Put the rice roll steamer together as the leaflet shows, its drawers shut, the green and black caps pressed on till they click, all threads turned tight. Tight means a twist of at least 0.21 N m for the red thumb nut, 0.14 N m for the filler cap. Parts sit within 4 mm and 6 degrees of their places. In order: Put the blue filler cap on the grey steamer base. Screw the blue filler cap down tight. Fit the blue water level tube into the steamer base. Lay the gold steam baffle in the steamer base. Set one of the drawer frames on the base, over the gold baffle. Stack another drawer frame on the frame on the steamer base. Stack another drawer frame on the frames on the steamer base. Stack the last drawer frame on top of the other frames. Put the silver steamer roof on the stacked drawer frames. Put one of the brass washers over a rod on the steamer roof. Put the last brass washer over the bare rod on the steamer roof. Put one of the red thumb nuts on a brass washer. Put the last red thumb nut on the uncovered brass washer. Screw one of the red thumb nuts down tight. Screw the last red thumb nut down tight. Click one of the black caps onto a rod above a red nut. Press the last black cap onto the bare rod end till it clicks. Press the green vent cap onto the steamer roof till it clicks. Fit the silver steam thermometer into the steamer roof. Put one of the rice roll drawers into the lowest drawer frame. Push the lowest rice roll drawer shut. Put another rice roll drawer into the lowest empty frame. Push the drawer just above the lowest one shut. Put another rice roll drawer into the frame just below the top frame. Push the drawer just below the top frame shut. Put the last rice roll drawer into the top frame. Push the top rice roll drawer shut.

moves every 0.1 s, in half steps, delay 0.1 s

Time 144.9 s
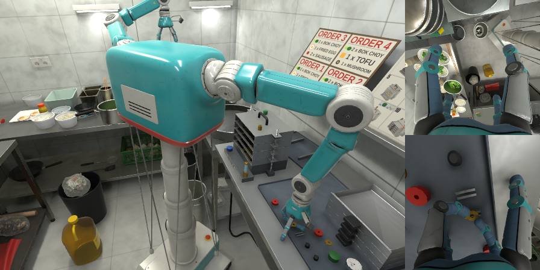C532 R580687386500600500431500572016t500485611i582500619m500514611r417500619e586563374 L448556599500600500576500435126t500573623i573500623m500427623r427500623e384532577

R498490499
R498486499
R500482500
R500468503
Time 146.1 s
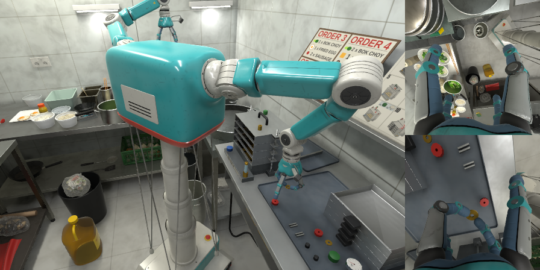C532 R577658411506599488437513577015t500485611i582500619m500513612r417500619e586548376 L448556599500600500576500435126t500573623i573500623m500427623r427500623e384532577

R495418605490510497500
R489416603490512494500
R484416602492512491500e535492582
R480418604495512490500
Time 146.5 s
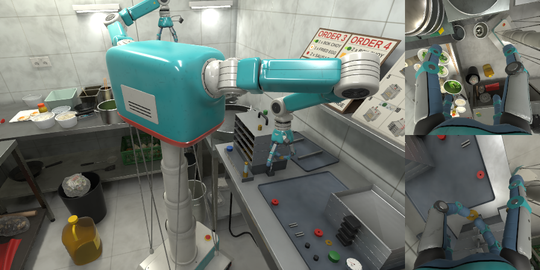C532 R575641434508598481444521580015t500485611i582500619m500513612r417500619e592548387 L448556599500600500576500435126t500573623i573500623m500427623r427500623e384532577

R476420606499512492500
R475432604504512493500
R474442609508512491500
R474452614512512489500
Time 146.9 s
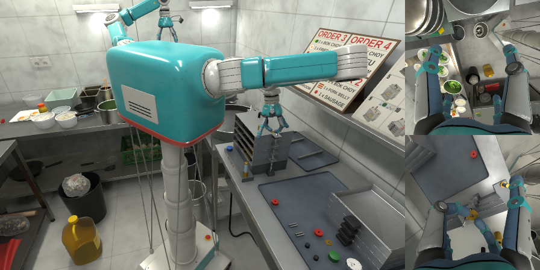C532 R569623460514597481454523586015t500485611i582500619m500513612r417500619e598545415 L448556599500600500576500435126t500573623i573500623m500427623r427500623e384532577

R473462621514512486500
R473476624517512483500e483500625
R475486628518512481500
R482494629518512489500
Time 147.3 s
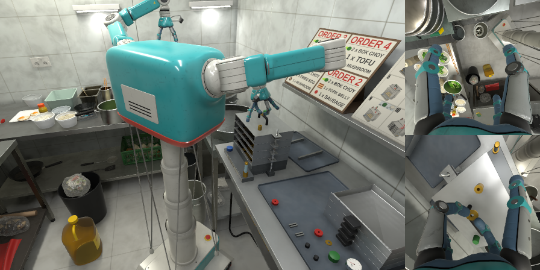C532 R564618485523597489464519591015t500485611i582500619m500513612r417500619e597545434 L448556599500600500576500435126t500573623i573500623m500427623r427500623e384531577

R489498627516512500500
R497498621512512513500
R502500612509510523500
R505504593508508528500
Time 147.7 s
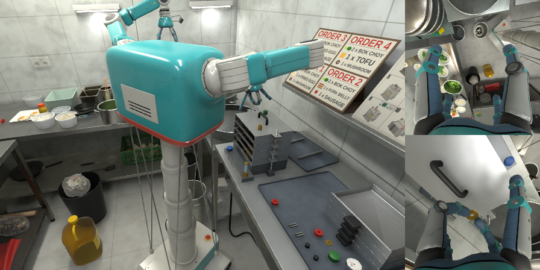C532 R562618512518598496472509596015t500485611i582500619m500513612r417500619e590548454 L448556599500600500576500435126t500573623i573500623m500427623r427500623e384531577

R505508572508506525500
R504514548506504518500
R502520528504502511500
R501512511
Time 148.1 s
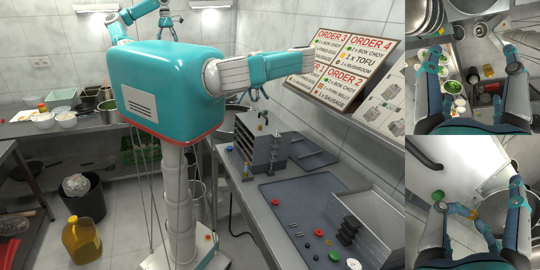C532 R563621527501600499476501597015t500485611i582500619m500513612r417500619e587554461 L448556599500600500576500435126t500573623i573500623m500427623r427500623e384531577

hold
R498498499500500500500
hold
hold
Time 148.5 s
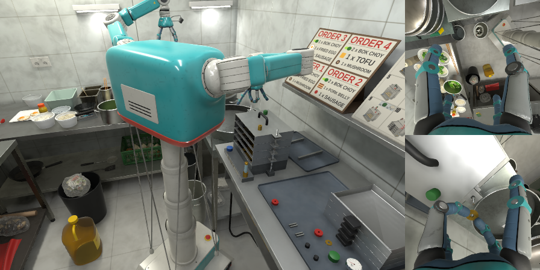C532 R563622528500600500476500597015t500485611i582500619m500513612r417500619e586556461 L448556599500600500576500435126t500573623i573500623m500427623r427500623e384531577

hold
hold
R498496496
hold
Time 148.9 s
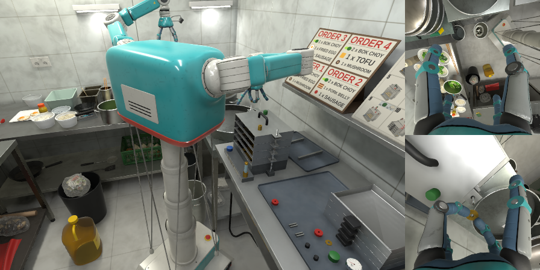C532 R563622528500600500476500597015t500485611i582500619m500513612r417500619e586556461 L448556599500600500576500435126t500573623i573500623m500427623r427500623e384531577

hold
hold
R497498497
R494500495
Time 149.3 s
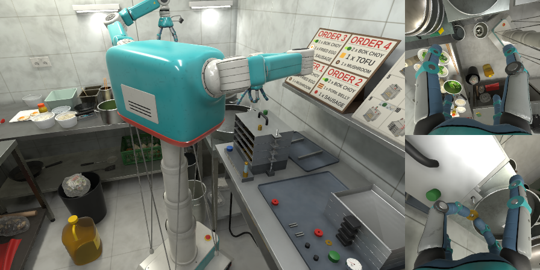C532 R563622528500600500476500597015t500485611i582500619m500513612r417500619e586556461 L448556599500600500576500435126t500573623i573500623m500427623r427500623e384531577

R494504492
R494504492
R494502492
R494502492
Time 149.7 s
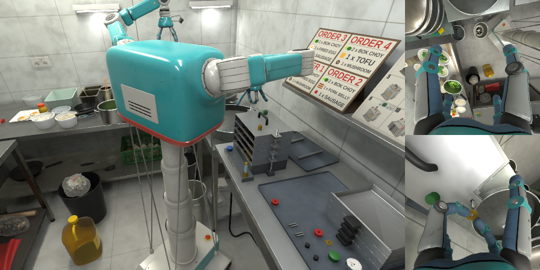C532 R562623527500600500476500597015t500485611i582500619m500513612r417500619e587557461 L448556599500600500576500435126t500573623i573500623m500427623r427500623e384531577

R492504494
R494504495
R495504496
R498504496
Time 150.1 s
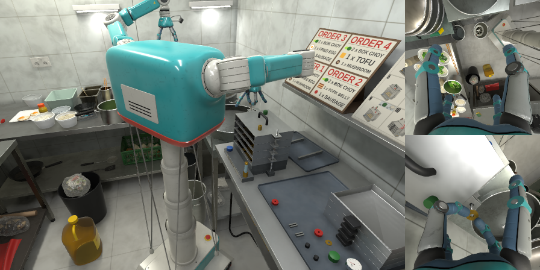C532 R561625526500600500476500597015t500485611i582500619m500513612r417500619e587557460 L448556599500600500576500435126t500573623i573500623m500427623r427500623e384531577

R500506497
R498508499
R498508499
R498498499
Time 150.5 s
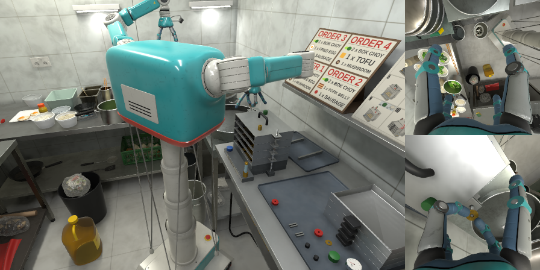C532 R561626525500600500476500597015t500485611i582500619m500513612r417500619e587558460 L448556599500600500576500435126t500573623i573500623m500427623r427500623e384531577

hold
hold
hold
hold
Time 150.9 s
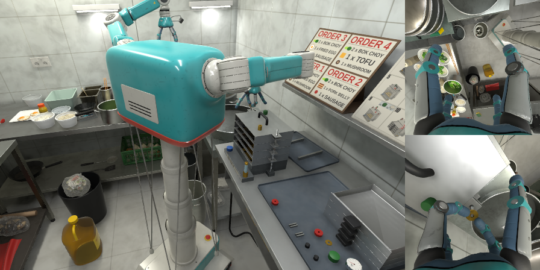C532 R561626525500600500476500597015t500485611i582500619m500513612r417500619e587558460 L448556599500600500576500435126t500573623i573500623m500427623r427500623e384531577

Rm500493495
hold
hold
R497498497
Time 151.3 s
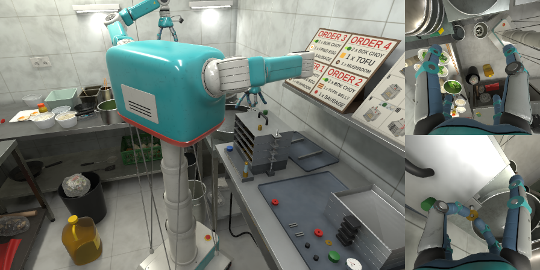C532 R561626525500600500476500597015t500485611i582500619m500513611r417500619e587558460 L448556599500600500576500435126t500573623i573500623m500427623r427500623e384531577

R497500495
hold
hold
R497500497
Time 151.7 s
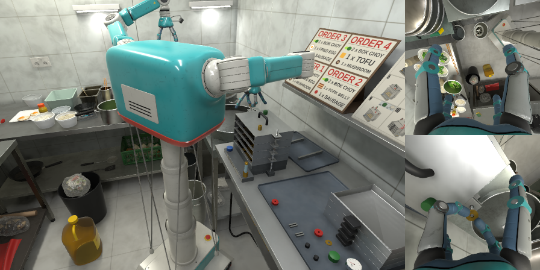C532 R561626525500600500476500597015t500485611i582500619m500514611r417500619e587558460 L448556600500600500576500435126t500573623i573500623m500427623r427500623e384531577

R500502500
R502502501
R500500500
R497498497
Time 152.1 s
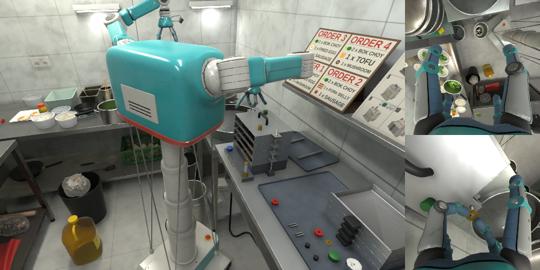C532 R561627526500600500476500597015t500485612i582500619m500513611r417500619e587559461 L448556599500600500576500435126t500573623i573500623m500427623r427500623e384531577

hold
hold
hold
R497500497
R497504497
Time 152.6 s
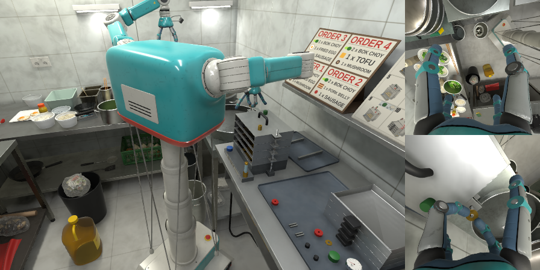C532 R561627526500600500476500597015t500485612i582500619m500513611r417500619e587559460 L448556599500600500576500435126t500573623i573500623m500427623r427500623e384531577

R497506497
R497508497
R497508497
R497508497
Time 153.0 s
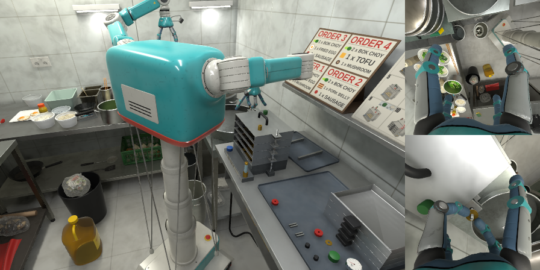C532 R561629526500600500476500597015t500485611i582500619m500513611r417500619e587560460 L448556599500600500576500435126t500573623i573500623m500427623r427500623e384531577

R497508497
R497506497
R497506497
R497508497
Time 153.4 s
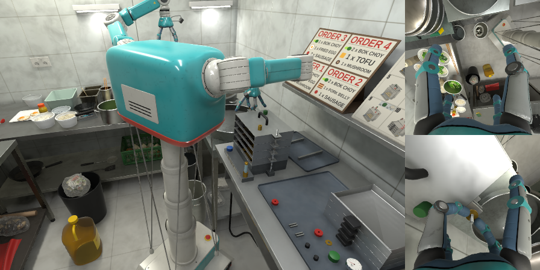C532 R561631526500600500476500597015t500485612i582500619m500513611r417500619e587561461 L448556599500600500576500435126t500573623i573500623m500427623r427500623e384531577

R497506497
hold
Rm500494497
hold
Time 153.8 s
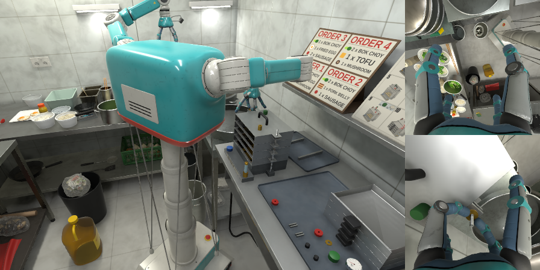C532 R561632526500600500476500597015t500485612i582500619m500513611r417500619e586562461 L448556599500600500576500435126t500573623i573500623m500427623r427500623e384531577

hold
Rt500502499m500497499r498500499
Rt500499500m500500499r499500500
Rt500498500m500502500
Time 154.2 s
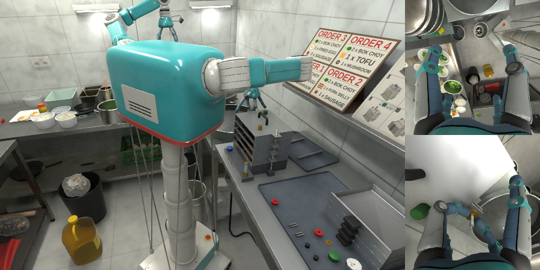C532 R561632525500600500476500597015t500485611i582500619m500513612r417500619e586562461 L448556599500600500576500435126t500573623i573500623m500427623r427500623e384531577

Rt500496500m500503500
Rt500493500i504500497m500508500r496500497
Ri509500494m500508500r495500496
Ri510500493r491500493
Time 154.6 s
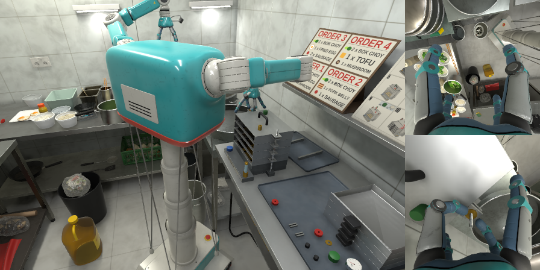C532 R560632525500600500476500597025t500479612i583500618m500518611r417500619e586562461 L448556599500600500576500435126t500573623i573500623m500427623r427500623e384531577

Ri510500493
Ri507500494
Rr489500491
hold
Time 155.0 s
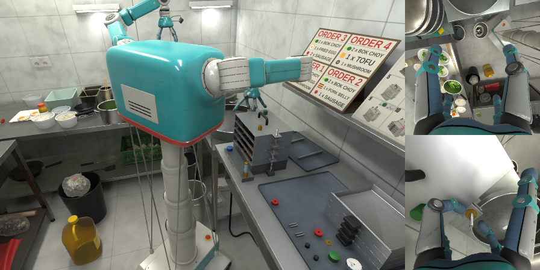C532 R560632525500600500476500597032t500477611i594500610m500522611r413500616e586562461 L448556599500600500576500435126t500573623i573500623m500427623r427500623e384531577

hold
R498488499i501500499
R500474497
R500462497
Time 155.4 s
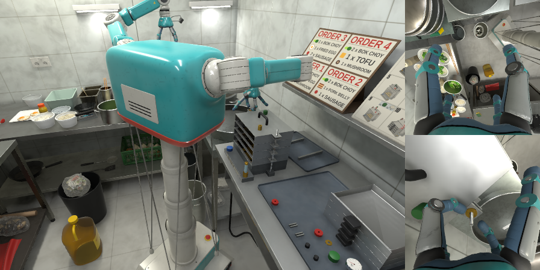C532 R560631525500600500476500597032t500477611i596500609m500523611r405500610e586562461 L448556599500600500576500435126t500573623i573500623m500427623r427500623e384531577

R498458499
R497466500
hold
hold
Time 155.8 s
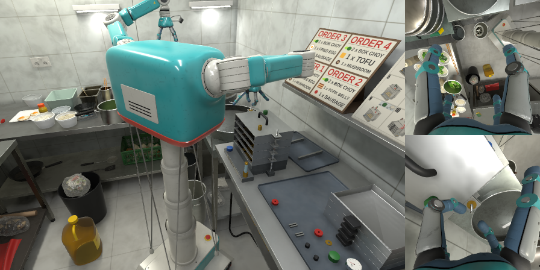C532 R560624525500600500476500597032t500477611i596500608m500523611r405500610e587558460 L448556599500600500576500435126t500573623i573500623m500427623r427500623e384531577

hold
R500498497
hold
Rt500493505i496500503m500507505r502500501
Rt500477513i489500509m500523513r510500507
Rt500463513i481500513m500537513r517500511
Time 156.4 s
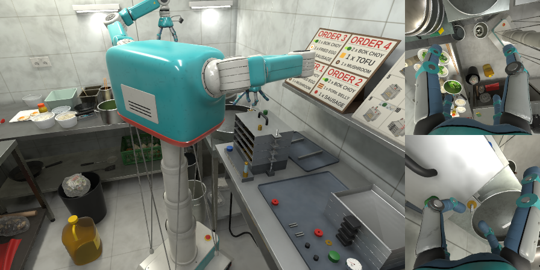C532 R560624525500600500476500597039t500473615i594500610m500526614r407500612e587558460 L448556599500600500576500435126t500573623i573500623m500427623r427500623e384531577

Rt500462507i480500512m500542507r517500510
Rt500471499m500530500r511500505
Rm500516497r504500501
Rr500500499
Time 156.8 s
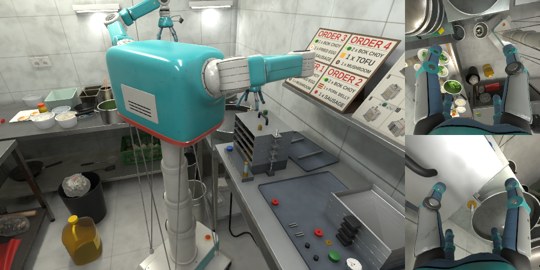C532 R561624525500600500476500597125t500431624i574500622m500569625r429500625e587558460 L448556599500600500576500435126t500573623i573500623m500427623r427500623e384531577

Rr497500497
hold
Rr497500497e501522496
R497496500e498548496
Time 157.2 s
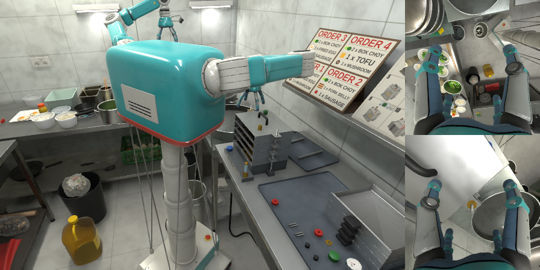C532 R561624525500600500476500597126t500427623i573500623m500572623r429500624e587558460 L448556599500600500576500435126t500573623i573500623m500427623r427500623e384531577

Re496562492
Re494560492
R498498499500502500500e490556497
Re486556498
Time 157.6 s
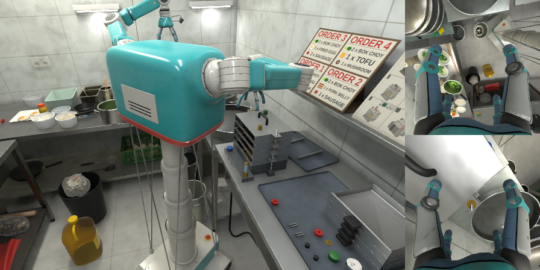C532 R561624525500600500476500597126t500427623i573500623m500573623r427500623e586572458 L448556599500600500576500435126t500573623i573500623m500427623r427500623e384531577

R498496496t500504500i496500500m500496500r504500500e485554496
R507484480501508498500t500513500i488500500m500488500r512500500e504520483
R516468459503518497500i488500500m500488500r512500500
R527458434504526495500t500510500i489500500m500489500r512500500
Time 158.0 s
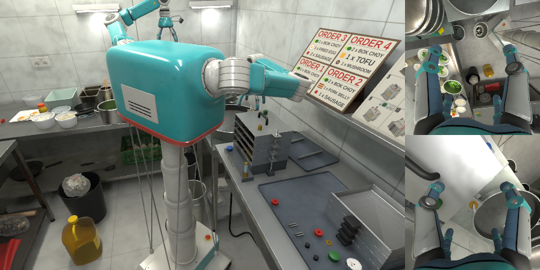C532 R562622523501600500481500598116t500435623i565500624m500565624r435500623e585578457 L448556600500600500576500435126t500573623i573500623m500427623r427500623e384531577

R534460416504534495500t500506500i489500500m500489500r512500500e533502423
R543468400504540493500t500505500i489500500m500489500r512500500
R549480390505544491500t500505500i489500500m500489500r512500500
R553490385506548492500t500506500i489500500m500489500r512500500
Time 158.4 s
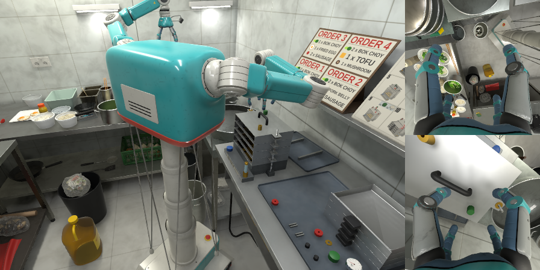C532 R570614503506600503507497600094t500444623i552500624m500552623r449500623e593577440 L448556599500600500576500435126t500573623i573500623m500427623r427500623e384531577

R553500382508548494500t500507500i489500500m500488500r512500500
R550508385508546494500t500508500i489500500m500488500r512500500
R546516387509546492500t500509500i488500500m500488500r512500500
R541526390511544493500t500509500i487500500m500488500r512500500
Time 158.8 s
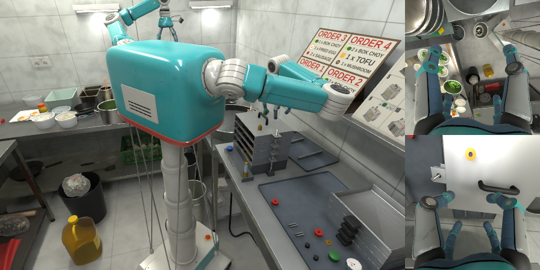C532 R582615478514599506542489590072t500453623i539500624m500538623r463500623e596575411 L448556599500600500576500435126t500573623i573500623m500427623r427500623e384531577

R535532391511544493500t500511500i487500500m500487500r512500500
R529540391511544493500t500512500i487500500m500487500r512500500
R525546393511544493500t500512500i486500500m500487500r513500500
R520550393514542493500t500513500i488500500m500489500r508500500
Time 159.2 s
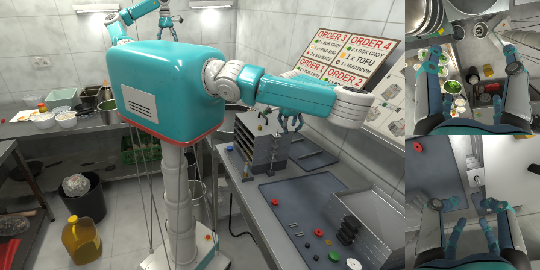C532 R590624455522597508568479570045t500466623i525500624m500524624r476500624e590566382 L448556599500600500576500435126t500573623i573500623m500427623r427500623e384531577

R512554393515542492500t500513499i493500499m500494499r506500499
R508558389516542493500t500513499i496500499m500495499r504500499
R503560388516542493500t500502499i494500498m500494498r506500498
R498562385517542496500t500503498i490500496m500490496r510500496
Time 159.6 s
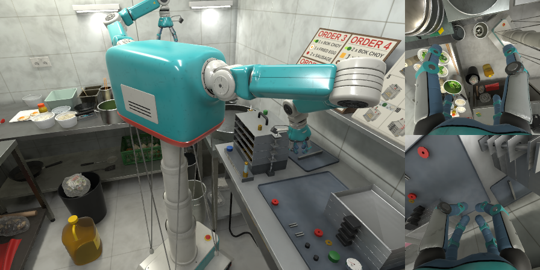C532 R593636431531594511585467542021t500482623i516500623m500516623r484500623e580545368 L447556599500600500576500435126t500573623i573500623m500427623r427500623e384531577

R496562387519542496500t500502500i499500500m500501500r499500500
R496562387519542496500t500504500i498500499m500498499r502500499
R495564385519540496500t500505499i497500498m500497498r503500498
R496564387521540494500t500500501i504500502m500503502r498500502
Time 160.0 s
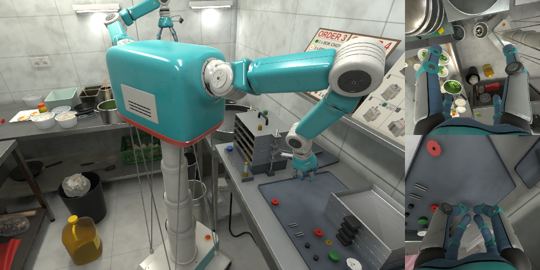C532 R593650407538591513591460509014t500484622i511500622m500512621r488500621e577537368 L448556599500600500576500435126t500573623i573500623m500427623r427500623e384531577

R497560392521540494500t500500501i501500501m500501501r499500501
R499544421517530496500t500503499i497500499m500496499r503500499
R499526455511516496500t500501501i503500501m500503501r497500501
R502516470507512498500e470524467
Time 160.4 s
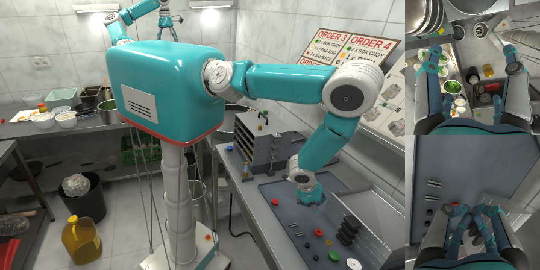C532 R594662387545588516589458482011t500486622i510500622m500510621r489500621e574545360 L448556599500600500576500435126t500573623i573500623m500427623r427500623e384531577

R503514469507512498500t500499501m500505502r496500502e460522458
R501514464507512498500e458522459
R500514469507510498500e460522464
R500516469507510498500e451530461
